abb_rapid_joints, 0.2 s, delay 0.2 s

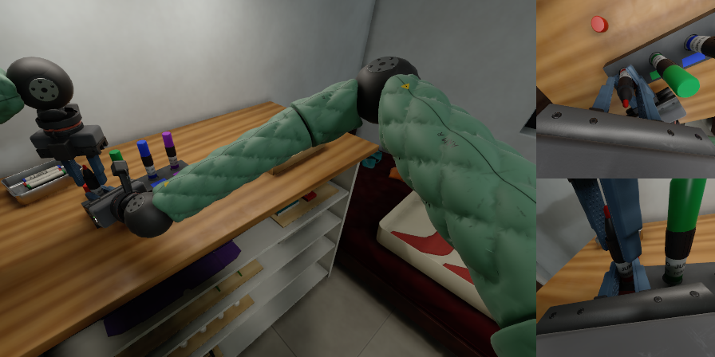R joints 100 2 -112 113 -5 -51 -68, 607 399 57, 53 83 -18, 85 -53 0, 21. L joints 106 74 -95 124 99 -96 -123, 606 397 99, 0 0 -100, 12 -99 0, 36. Torso joints 444. Base. Camera 148 5 438, 80 -1 -59, -1 -100 0
T_ROB_R: MoveAbsJ [100.4,1.6,-111.6,113.0,-5.2,-50.9,-67.7], vmax, fine, tool0;
T_ROB_R: g_MoveTo 20.7;
T_ROB_L: MoveAbsJ [105.5,73.6,-95.2,123.7,98.6,-95.6,-122.6], vmax, fine, tool0;
T_ROB_L: g_MoveTo 35.7;
Set_torso [443.6];
Set_base [0.0,0.0,0.0];

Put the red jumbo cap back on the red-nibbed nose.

T_ROB_R: MoveAbsJ [100.4,1.6,-111.6,113.0,-5.3,-50.8,-67.7], vmax, fine, tool0;
T_ROB_R: g_MoveTo 0.5;
T_ROB_L: MoveAbsJ [105.9,73.5,-94.8,123.6,99.1,-96.1,-122.7], vmax, fine, tool0;
T_ROB_L: g_MoveTo 40.3;
